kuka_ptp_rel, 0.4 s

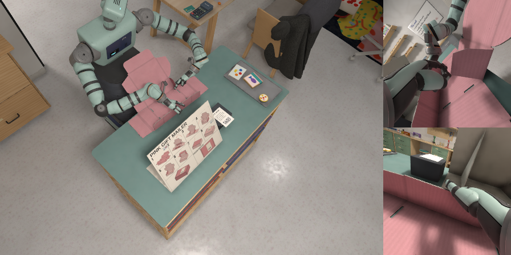R joints 71 36 -54 100 50 -80 117, 611 10 845, 17 49 -86, 98 -18 9, 0, tips 54 80 67, 19 68 88, 5 71 93. L joints 56 51 -26 93 131 -84 -28, 536 127 875, 1 -34 -94, -3 94 -34, 0, tips 28 -65 79, 24 -94 102, 4 -34 54. Torso joints 152. Base. Camera 1203 -600 2239, -28 36 -89, 73 68 5

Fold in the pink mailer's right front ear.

R: SET_middle({middle_x -1.1, middle_y -0.1, middle_z -0.2})
L: PTP_REL {A1 4.70, A2 1.98, A3 -0.48, A4 -2.57, A5 -1.12, A6 0.05, A7 5.25}
